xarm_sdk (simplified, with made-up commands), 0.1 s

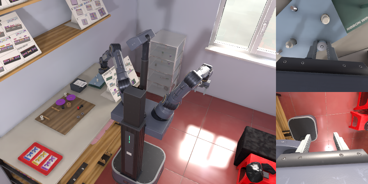R 297 -365 306, 0 0 -100, -1 -100 0, 62. L 345 612 50, 0 1 -100, 83 -56 0, 25. Base. Camera -1192 -511 1441, 69 33 -64, 46 -89 4
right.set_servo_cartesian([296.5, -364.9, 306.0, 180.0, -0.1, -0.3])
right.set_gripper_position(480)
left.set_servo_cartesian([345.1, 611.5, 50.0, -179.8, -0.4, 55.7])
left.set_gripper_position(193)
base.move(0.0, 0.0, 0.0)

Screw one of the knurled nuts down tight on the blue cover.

left.set_servo_cartesian([343.7, 609.7, 49.8, -179.8, 0.4, 25.7])
left.set_gripper_position(77)
base.move(-0.1, 0.0, 0.0)
